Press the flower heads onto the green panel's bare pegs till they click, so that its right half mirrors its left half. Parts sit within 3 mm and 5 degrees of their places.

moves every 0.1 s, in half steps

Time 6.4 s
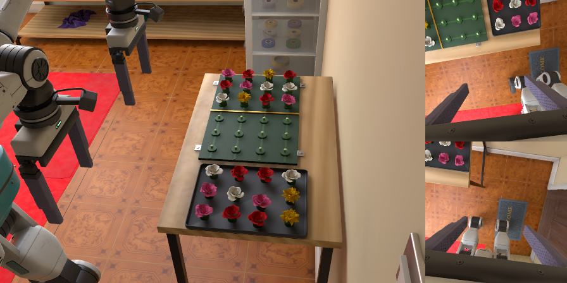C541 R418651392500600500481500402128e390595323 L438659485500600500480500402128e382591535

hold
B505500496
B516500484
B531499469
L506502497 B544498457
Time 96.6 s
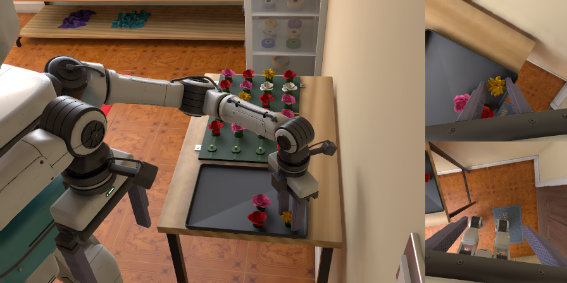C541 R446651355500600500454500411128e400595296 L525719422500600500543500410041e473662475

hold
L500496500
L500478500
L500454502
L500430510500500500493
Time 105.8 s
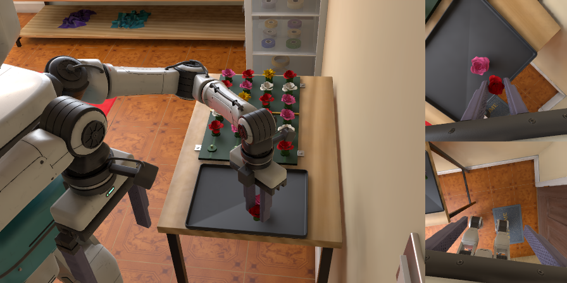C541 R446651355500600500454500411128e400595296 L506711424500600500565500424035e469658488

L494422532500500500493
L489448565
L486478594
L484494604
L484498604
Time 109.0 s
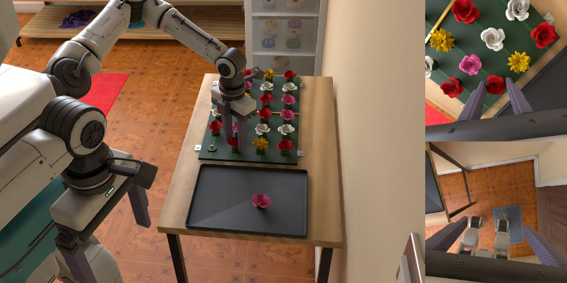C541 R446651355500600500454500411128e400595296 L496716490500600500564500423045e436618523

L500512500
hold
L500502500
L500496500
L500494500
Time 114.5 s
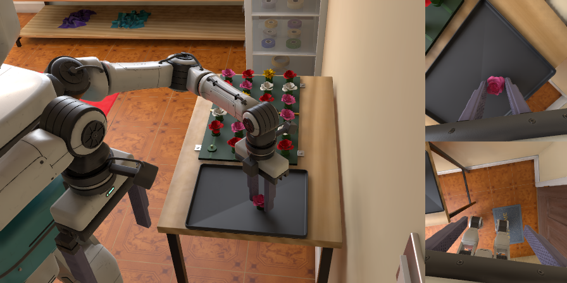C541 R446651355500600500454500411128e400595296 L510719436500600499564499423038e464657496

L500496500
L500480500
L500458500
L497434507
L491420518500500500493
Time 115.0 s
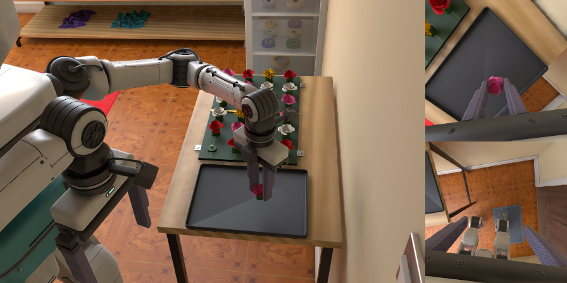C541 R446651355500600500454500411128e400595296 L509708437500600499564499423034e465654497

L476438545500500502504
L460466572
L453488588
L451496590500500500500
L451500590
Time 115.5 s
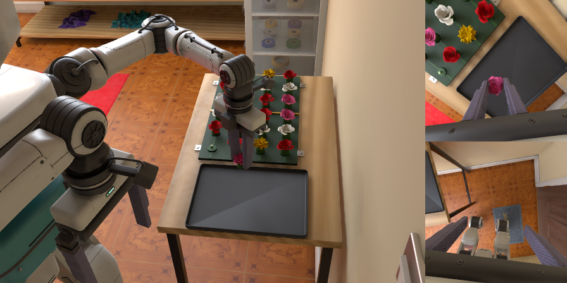C541 R446651355500600500454500411128e400595296 L499701456500600499564499423033e451638515

L451500590
L451500590e419386533
L451498590e414400521
L452498592
L453504590
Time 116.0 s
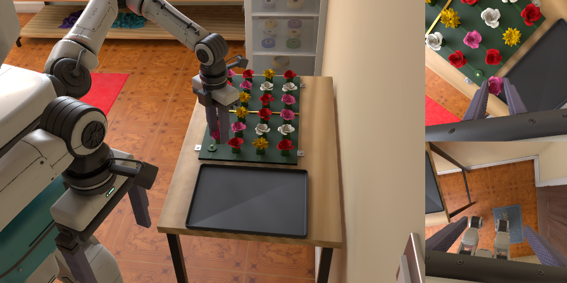C541 R446651355500600500454500411128e400595296 L484701484500600499564499423033e428609524

L462522572
L474542547
L488548524
L496542509
L498524502
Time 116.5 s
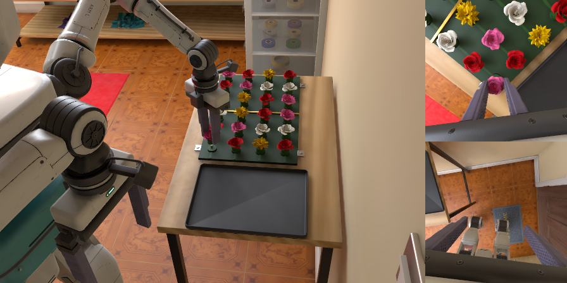C541 R446651355500600500454500411128e400595296 L479711492500600499564500423035e423604523

hold
L502500500502500500490
L502500500500500500490
L500500498
L500498500500500500500
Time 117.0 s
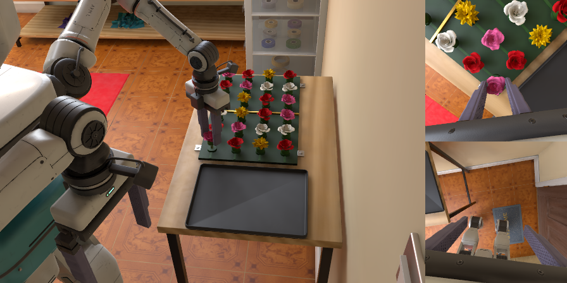C541 R446651355500600500454500411128e400595296 L479712492500600499564500423041e423605523

hold
L500500500
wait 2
L500506500
L500514500
L500516500
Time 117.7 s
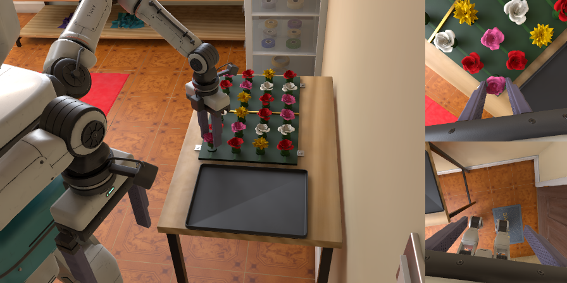C541 R446651355500600500454500411128e400595296 L479714492500600500564500423043e424605523

L500514500
L500514500
L500514500
L500514500
L500512500
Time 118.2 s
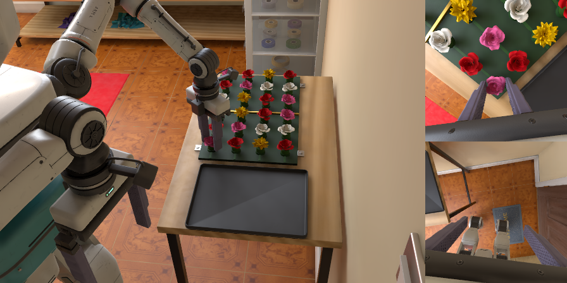C541 R446651355500600500454500411128e400595296 L479716492500600500564500423043e426606524

L500512500
hold
L500504500
L500496500
hold
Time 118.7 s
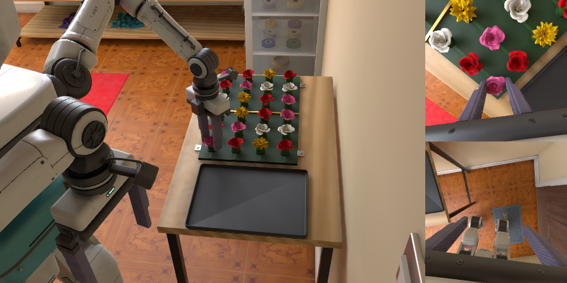C541 R446651355500600500454500411128e400595296 L479716492500600499564499423043e425606524

L500494500
hold
hold
L500500500500500500500
hold
hold
hold
L500500500500500500517
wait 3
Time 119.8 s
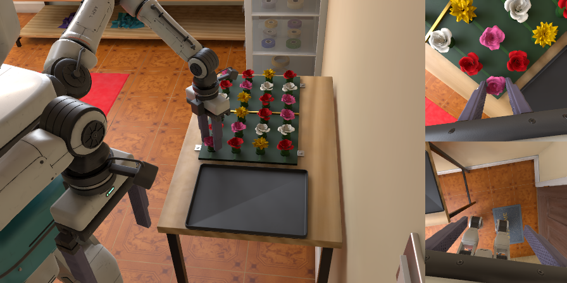C541 R446651355500600500454500411128e400595296 L479716492500600499564499423051e425606524

hold
hold
L500490500
L498470500
L496444501
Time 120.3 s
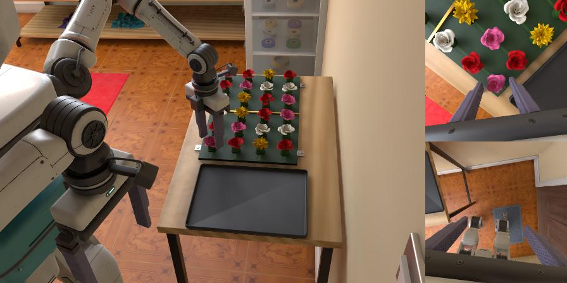C541 R446651355500600500454500411128e400595296 L479713492500600499564499423060e424605523

L494420501502500500500
L484406503502500502508
L467404506500500502500
L449410509498500500517
L437422511
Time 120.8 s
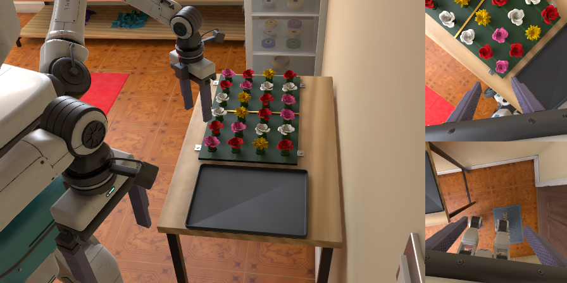C541 R446651355500600500454500411128e400595296 L470687494501600500564500423076e407594521

L439436509500500500512e414488487
L452454507500500502500e435510498
L470474505e462518503
L486490502e484512503
hold
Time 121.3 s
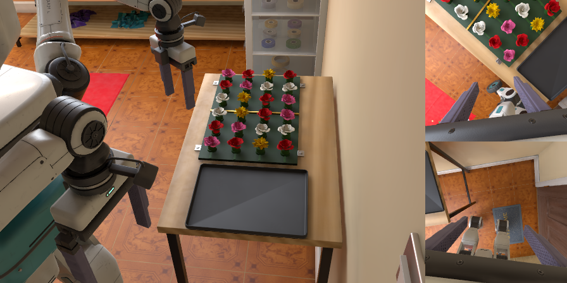C541 R446651355500600500454500411128e400595296 L461678495500600500564500423080e391595520

hold
hold
hold
hold
hold
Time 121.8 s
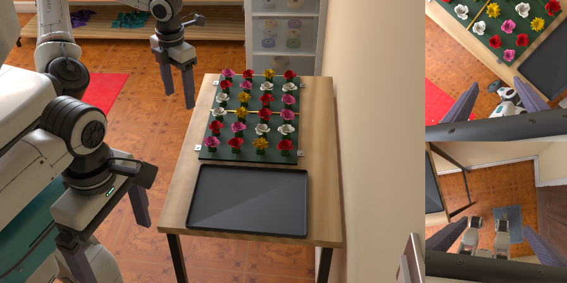C541 R446651355500600500454500411128e400595296 L461678495500600500564500423080e392595520

hold
hold
hold
hold
hold
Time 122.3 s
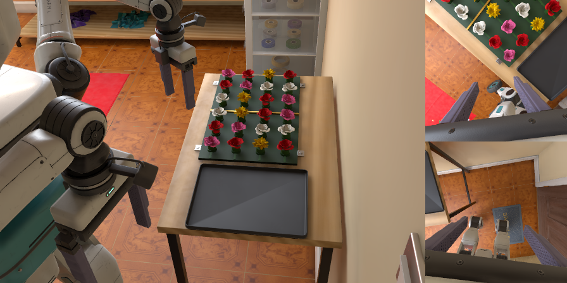C541 R446651355500600500454500411128e400595296 L461678495500600500564500423080e392595520

done
